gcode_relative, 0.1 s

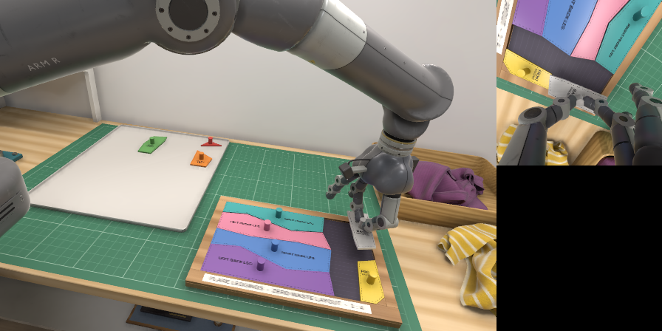R 302 -693 76, 5 2 -100, 94 33 5, 8, tips 0 -16 175, 30 97 176, 0 15 177, -30 94 176. Camera -227 -450 485, 86 3 -50, 8 -99 8

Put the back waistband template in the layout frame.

G91 G1 X-0.7 Y0.0 Z-2.1 A0.2 B-0.2 C0.3 S0.0
